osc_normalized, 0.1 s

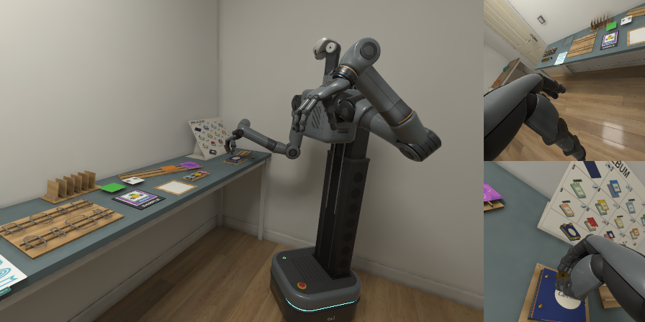R 431 -495 871, 1 0 -100, 52 -85 0, 12, tips 17 32 123, 25 60 124, 6 60 124, -14 43 56. L 386 468 1175, 0 0 -100, -100 0 0, 96, tips 17 13 122, 29 -106 123, 6 -107 125, -18 -107 121. Base. Camera 764 1084 1257, -25 -93 -27, -97 25 3

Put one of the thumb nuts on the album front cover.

[0.012, 0.005, -0.016, 0.000, 0.000, 0.000, 1.00, 0.000, 0.000, 0.000, 0.000, 0.000, 0.000, 0.000, 0.000, 0.000, 0.000, 0.000, 0.000, 0.000, 0.000, 0.000, 0.000, 0.000, 0.000, -1.00, 0.000, 0.000, 0.000, 0.000, 0.000, 0.000, 0.000, 0.000, 0.000, 0.000, 0.000, 0.000, 0.000, 0.000, 0.000]
